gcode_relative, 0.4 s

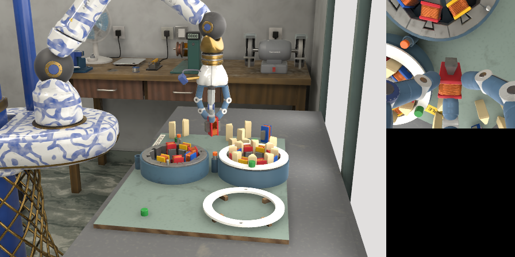R 517 -92 152, 0 1 -100, 14 99 1, 24, tips 0 -21 147, 18 11 147, -15 9 146. Base. Camera 421 -1359 528, 3 95 -31, 100 -4 -1

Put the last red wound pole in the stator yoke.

G91 G1 X-97.7 Y-44.6 Z-0.7 A-0.2 B0.3 C-4.2 S9.5
